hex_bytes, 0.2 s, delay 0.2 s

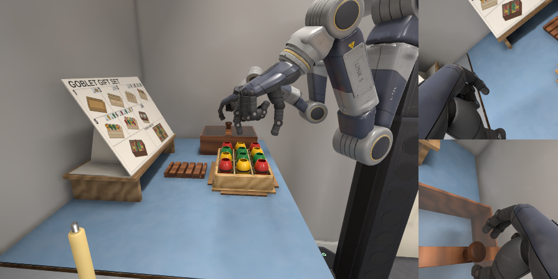R 93 209 990, 2 98 18, -81 -9 58, 51, tips 15 14 124, 24 80 126, 6 80 125, -10 40 66, -21 39 60. L 102 114 428, 0 100 0, 100 0 -9, 39, tips 15 -10 125, 15 -83 125, 7 -44 74, -10 -40 66, -21 -39 60. Base. Camera 364, 0 30 95, 100 1 0

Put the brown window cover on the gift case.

8197F189D8008008009D780181C8008007CD8008067D8800800800800800800800800800800800800800990800800800800800800800800800800800800800800800800800800
